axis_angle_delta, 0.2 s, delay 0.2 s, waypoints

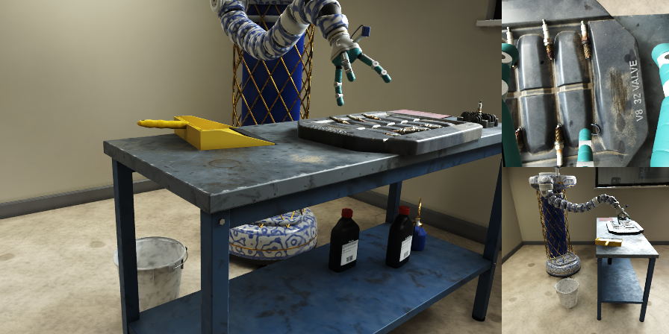R 939 325 950, 48 37 -79, 27 -92 -27, 142, tips 0 -82 147, 71 41 147, -71 41 147. Camera 2146 176 1031, -96 -12 -26, -13 99 3

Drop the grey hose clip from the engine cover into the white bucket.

position: 0.8 -1.1 -0.6; rotation: 0.95 0.09 0.30 1.7
